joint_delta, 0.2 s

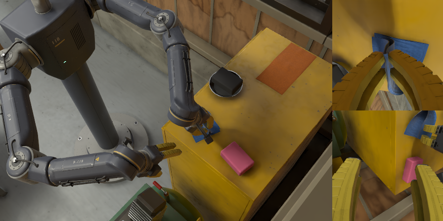R joints 93 37 -74 72 -102 98 23, 731 -190 147, 13 54 -83, 24 80 55, 80. L joints 102 -3 -107 51 -131 120 -9, 746 31 55, 13 39 -91, -29 -87 -41, 2. Camera 1048 -496 1237, -34 37 -87, 81 59 -7

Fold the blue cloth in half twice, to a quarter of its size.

R533512450463483559436507 L506479461522473497496499
